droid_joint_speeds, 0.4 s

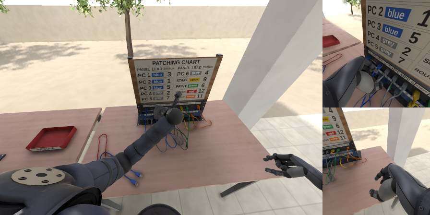R joints -14 45 25 119 75 -66 27, 444 -332 995, 9 64 -77, 99 -14 0, 17, tips 15 24 124, 15 70 125, 6 43 74, -10 40 66, -21 39 60. L joints 29 7 -33 107 -31 -108 115, 589 173 1004, 66 -6 -75, -8 -100 0, 18, tips 15 -24 124, 15 -70 125, 7 -44 74, -10 -40 66, -22 -40 59. Torso joints 752. Base. Head 20 42. Camera 129 28 1471, 70 25 -67, 34 -94 0

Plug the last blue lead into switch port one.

[0.00, 0.00, 0.00, 0.00, 0.00, 0.00, 0.00, 0.82, 0.000, 0.000, 0.000, 0.000, 0.000, 0.000, 0.000, 0.000, 0.000, 0.000, 0.000, 0.000, 0.000, 0.000, 0.000, -0.24, 0.39, 0.09, 0.57, 0.55, 0.33, -0.36, 0.81, 0.000, 0.000, 0.000, 0.000, 0.000, 0.000, 0.000, 0.000, 0.000, 0.000, 0.000, 0.000, 0.001, 0.003, 0.003, 0.001, 0.000, 0.000, 0.000, 0.00, 0.00]
